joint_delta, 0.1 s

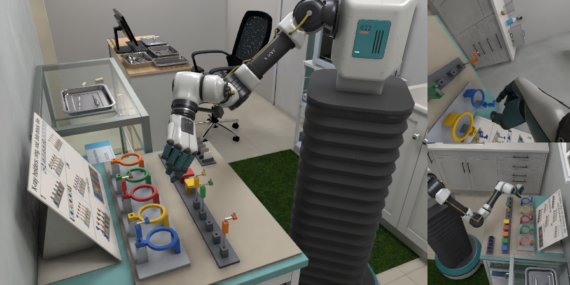R joints 18 40 101 42 -67 -41, 559 -421 206, 35 -37 -86, 77 63 4, 12, tips 15 28 124, 15 66 125, 7 44 75, -10 40 66, -22 39 60. Torso joints 448. Base. Camera 1221 -101 686, -84 -27 -48, -30 95 -1

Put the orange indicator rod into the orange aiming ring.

R526381521388444491499t500500500i500500500m500500500r500501499l500500500 B500500500
